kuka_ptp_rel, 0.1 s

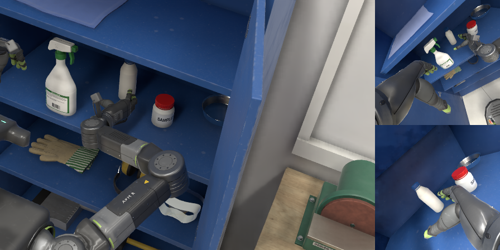R joints 106 23 -108 100 -165 69 3, 631 -6 90, 74 64 -21, 66 -75 3, 96, tips 15 -13 123, 21 106 124, 4 106 126, -13 107 122, -28 103 103. L joints 134 39 -68 102 101 -114 66, 335 159 281, 0 0 -100, -100 0 0, 96, tips 15 12 123, 21 -106 124, 4 -106 125, -13 -107 122, -28 -104 102. Torso joints 334. Camera -614 -611 1174, 74 20 -64, 38 -91 15

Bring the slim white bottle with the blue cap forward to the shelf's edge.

R: PTP_REL {A1 2.03, A2 -1.72, A3 -4.08, A4 -1.81, A5 -0.13, A6 -1.78, A7 4.93}
L: PTP_REL {A1 -0.01, A2 0.02, A3 0.01, A4 0.13, A5 0.04, A6 0.02, A7 0.11}
